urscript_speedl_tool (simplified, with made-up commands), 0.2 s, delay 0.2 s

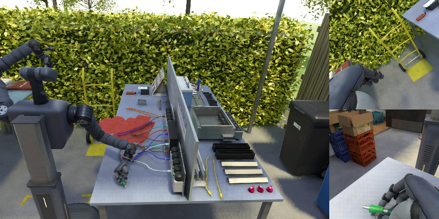R -225 1048 1024, 28 79 -55, -90 3 -43, 0, tips 16 36 123, 18 59 124, 6 44 64, -10 41 57, -21 40 52. L -866 492 1602, 0 100 0, 6 0 -100, 96, tips 15 12 123, 21 -106 124, 4 -106 125, -13 -107 122, -28 -104 102. Base. Camera 1081, 2 45 89, 100 -4 0

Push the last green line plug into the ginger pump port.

right: speedl(in_tool([0.152, -0.102, -0.058, 0.34, 0.05, -0.47]), a=5)
right: rq_move(255)
right: set_thumb([0.002, 0.010, -0.003])
right: set_index([0.000, 0.000, 0.000])
right: set_middle([0.000, 0.000, 0.000])
right: set_ring([0.000, 0.006, -0.001])
right: set_little([0.000, 0.000, 0.000])
left: speedl(in_tool([0.000, 0.000, 0.000, 0.00, 0.00, 0.00]), a=5)
left: rq_move(0)
left: set_thumb([0.000, 0.000, 0.000])
left: set_index([0.000, 0.000, 0.000])
left: set_middle([0.000, 0.000, 0.000])
left: set_ring([0.000, 0.000, 0.000])
left: set_little([0.000, 0.000, 0.000])
set_base([0.000, 0.000, 0.00])
